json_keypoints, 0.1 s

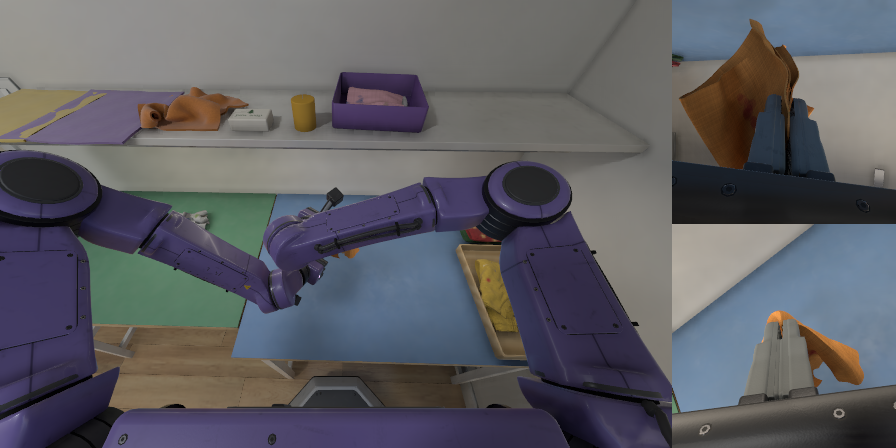R 500 1 234, 75 -36 -56, -50 -86 -12, 2. L 481 36 135, 79 -41 -45, 51 86 11, 8. Base. Head 0 50. Camera 127 0 661, 64 0 -77, 0 -100 0
{"right": {"points": [410.4, 43.5, 301.9, 505.4, 10.1, 235.8, 494.2, -9.0, 233.1]}, "left": {"points": [385.6, 85.8, 188.9, 487.7, 48.1, 136.6, 473.8, 24.5, 133.6]}, "base": [0.0, 0.0, 0.000], "head": [0.000, 0.873]}

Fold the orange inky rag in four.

{"right": {"points": [415.2, 22.6, 302.1, 509.5, -6.8, 232.8, 495.7, -25.8, 226.5]}, "left": {"points": [395.5, 81.5, 197.0, 496.0, 45.6, 140.6, 480.5, 23.7, 133.6]}}
